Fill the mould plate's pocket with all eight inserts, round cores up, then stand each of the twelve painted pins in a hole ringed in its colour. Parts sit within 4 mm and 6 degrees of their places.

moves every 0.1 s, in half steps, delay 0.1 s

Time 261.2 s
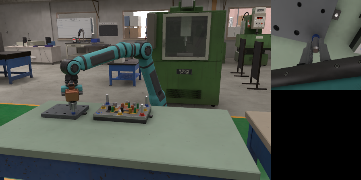C515 R412607551497600499596503528016

R499466502502498494500
R519466508494498519500
R504466501496500507500
R485466495505500483500
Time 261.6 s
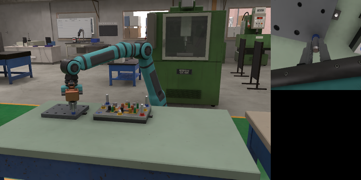C515 R412607551497600499596503528015

R499468502502500494500
R519468508492500519500
R504468501496498507500
R485468495505498483500
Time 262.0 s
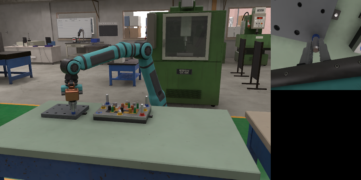C515 R412607551497600499596503528015

R499468502502500494500
R519468508492500519500
R504470501496500507500
R485470495506500481500
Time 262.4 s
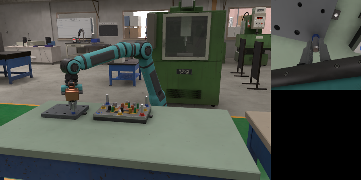C515 R412607551497600499596504528015

R499470502502500494500
R519470508492500521500
R506470502495498509500
R485470495506500481500
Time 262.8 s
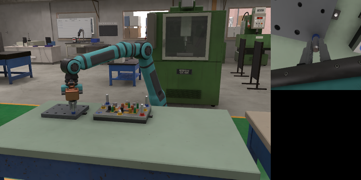C515 R413606551496600498596504528015

R499470502502500492500
R519470508494500519500
R506470502495498509500
R481470494506500479500
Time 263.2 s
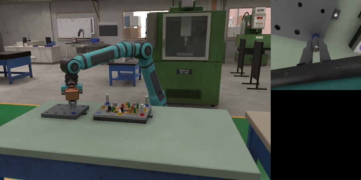C515 R413606551496600499596504528015

R484472497506500481500
R499472502499500504500
R506472502494498513500
hold
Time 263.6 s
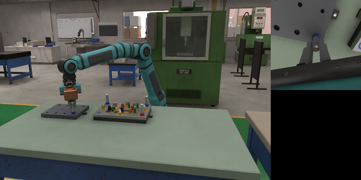C515 R412606551501600501596498528015

hold
hold
R509474505498500508500
R513474506497500511500
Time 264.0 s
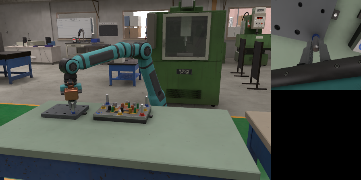C515 R412606551501600501596499529015

R496474501501500496500
R480474496506500481500
R499474502501500496500
R521474508492500521500
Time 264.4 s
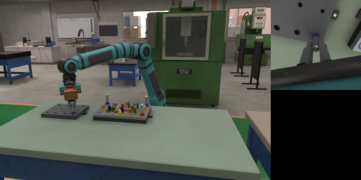C515 R412606550505600502596495528015

R506474502495500509500
R485474495506500481500
R498474501502500492500
R521474508492500521500
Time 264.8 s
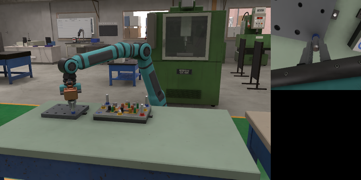C515 R412605550505600502596495528016

R506474502495498511500
R485474495506498481500
R498474501505500491500
R519476508494500519500
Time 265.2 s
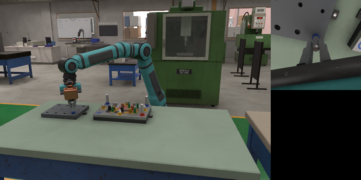C515 R412605550505600502596495529016

R506476502495500511500
R485476495506500481500
R498476501503500490500
R521476508494500519500
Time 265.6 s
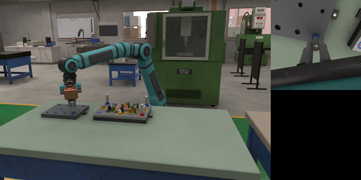C515 R412605550505600502596494528015

R506476502495500511500
R485476495506500481500
R498476501503500488500
R521478508494500519500
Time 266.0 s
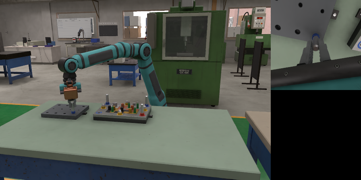C515 R412604550505600502596494528015

R508478502494498513500
R485478495505498483500
R498478499503500488500
R519478508495500517500
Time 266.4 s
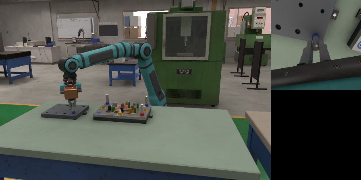C515 R412604551505600502596495529015

R508478502495500511500
R485478495505500483500
R498478499503500488500
R519478508494500519500
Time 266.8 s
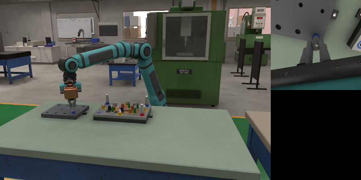C515 R412604551505600502596494528015

R508478502494500513500
R485478495503500482500
R496480499503500488500
R519480508495500517500
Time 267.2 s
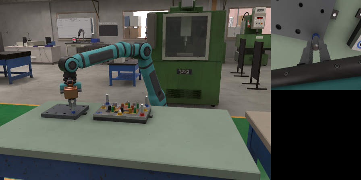C515 R412604551505600502596494528015

R508480502494500513500
R485480495505500483500
R496480499503500488500
R519480508495500517500
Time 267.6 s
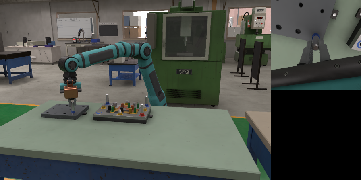C515 R412603551505600502596494528015

R508480502494498513500
R485480495505498485500
R496480499503500488500
R519482508495500517500
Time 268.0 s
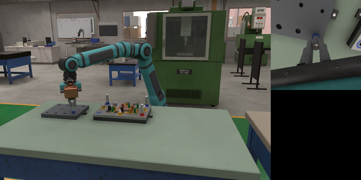C515 R412603551505600502596494529015

R508482502494500513500
R485482495505500485500
R496482499503500489500
R519482506495500517500
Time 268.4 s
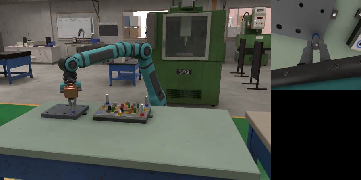C515 R412603551505600502596494528015

R508482502494500513500
R485482495505500485500
R496482499504500487500
R519482508495500517500
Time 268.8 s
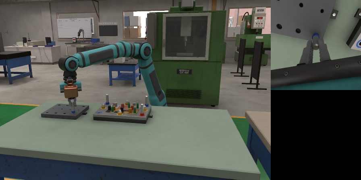C515 R412603550505600502596494528015

R510484503494500515500
R485484495505500485500
R496484499504500487500
R519484508495500515500
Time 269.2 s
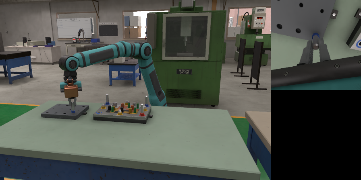C515 R412602550505600502596495528015

R510484503494500515500
R483484495505500483500
R483484495509500476500
R498484501500500500500
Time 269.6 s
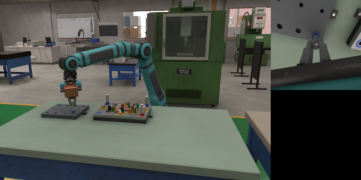C515 R411602550506600502596494528015

R511486505492500519500
R512486503
hold
hold
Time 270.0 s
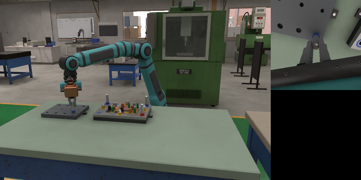C515 R412602551501600500596500528015

R511484505498500508500
R513480506497500512500
R496480499501500496500
R481480494509500478500
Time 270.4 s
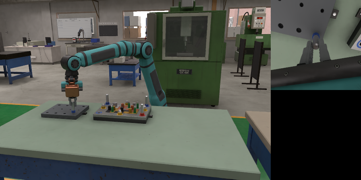C515 R413602551496600498596504528015

R498480499504500493500
R521480506494500521500
R510480503494498515500
R487480496502498486500
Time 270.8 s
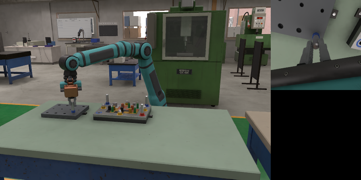C515 R413602551496600499596504528015

R496480499503500488500
R519482508495500515500
R510482503494500513500
R487482496503500484500
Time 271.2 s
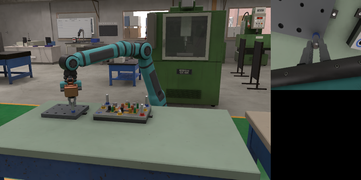C515 R413601551496600499596504528015

R494482498504500487500
R519482506495500515500
R510482503495500515500
R487482496504500487500
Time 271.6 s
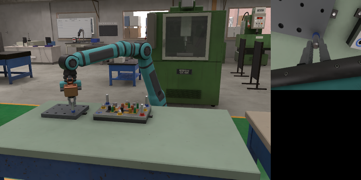C515 R413601551496600499596504528015

R494482498504500487500
R517484505495500515500
R510484503494500515500
R487484496502498486500
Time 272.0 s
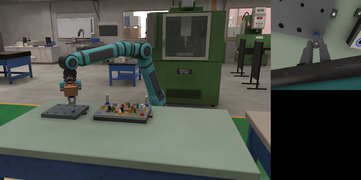C515 R413601551496600499596504528015

R494484498504500487500
R521484508495500517500
R523484507493500525500
R508484502499500504500
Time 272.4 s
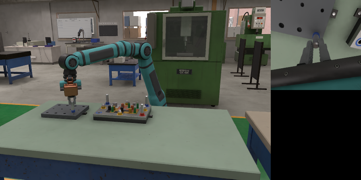C515 R413600551496600499596505528015

R492486498505500483500
hold
R498502499
hold
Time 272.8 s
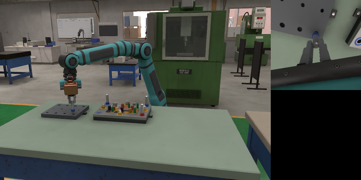C515 R412599551500600500596500528015

hold
hold
hold
R502498501
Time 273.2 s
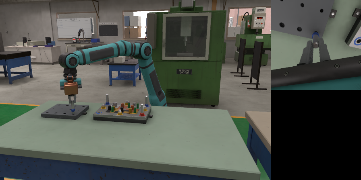C515 R412599551500600500596500528015

R500498500
hold
R502498501
hold
hold
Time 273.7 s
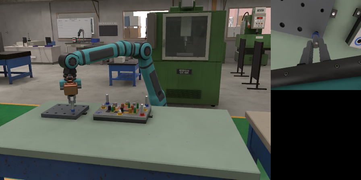C515 R412599551500600500596500528015

hold
R504482501
R512470501
R536460498
R564460496
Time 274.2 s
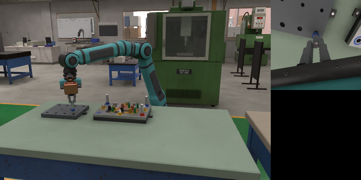C515 R412597551500600500596500528015

R592466492
R609474491
R615482490
R614490490
